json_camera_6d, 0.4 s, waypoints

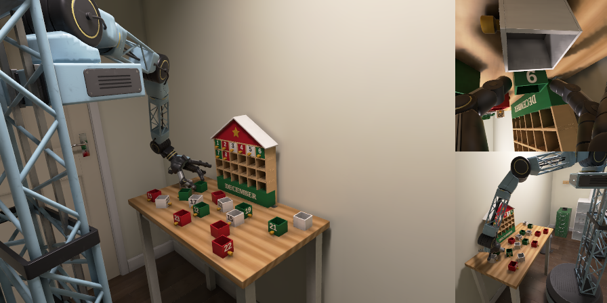R -162 161 1482, 69 72 3, 42 -44 79, 60, tips 0 -42 176, 30 120 161, 0 40 178, -30 125 157. Camera 562, -7 -97 -25
{"arm": {"position": [-0.162, 0.161, 1.482], "rotation": [-0.585, 0.536, 0.609, 0.422, -0.440, 0.793], "gripper": 0.060, "thumb": [0.000, -0.042, 0.176], "index": [0.030, 0.120, 0.161], "middle": [0.000, 0.040, 0.178], "ring": [-0.030, 0.125, 0.157]}}

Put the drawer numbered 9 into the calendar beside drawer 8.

{"arm": {"position": [-0.162, 0.172, 1.485], "rotation": [-0.587, 0.534, 0.609, 0.419, -0.442, 0.793], "gripper": 0.061, "thumb": [0.000, -0.044, 0.176], "index": [0.030, 0.125, 0.157], "middle": [0.000, 0.041, 0.178], "ring": [-0.030, 0.125, 0.156]}}
